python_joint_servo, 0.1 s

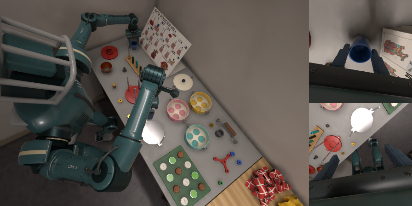R joints 126 15 -95 84 -56 98 -110, 416 -17 396, 0 0 -100, 0 -100 0, 110. L joints 24 84 -39 60 95 -74 -103, 333 680 49, 1 -3 -100, 97 26 1, 51. Torso joints 399. Base. Camera 368 -306 1020, 10 43 -90, 100 -4 9
right.servo_j([2.192, 0.258, -1.655, 1.461, -0.981, 1.710, -1.920])
right.gripper.move(0.110)
left.servo_j([0.415, 1.462, -0.681, 1.042, 1.654, -1.295, -1.800])
left.gripper.move(0.051)
torso.move(0.399)
base.move(0.000, 0.000, 0.000)

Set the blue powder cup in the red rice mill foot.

right.servo_j([2.192, 0.259, -1.655, 1.462, -0.982, 1.710, -1.920])
left.servo_j([0.417, 1.474, -0.678, 1.053, 1.658, -1.305, -1.796])
left.gripper.move(0.041)
